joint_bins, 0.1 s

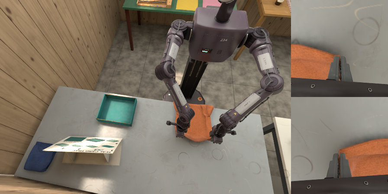R joints 86 11 -128 63 -49 8 58, 580 -112 74, 10 0 -99, -99 -1 -10, 3. L joints 86 15 -126 65 -50 5 57, 577 130 74, 11 0 -99, 99 1 11, 3. Torso joints 833. Base. Camera 924 -258 1231, -46 -11 -88, -18 98 -3

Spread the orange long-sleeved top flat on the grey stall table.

128 128 128 128 128 128 128 0 128 128 128 128 128 128 128 0 128 128 128 128
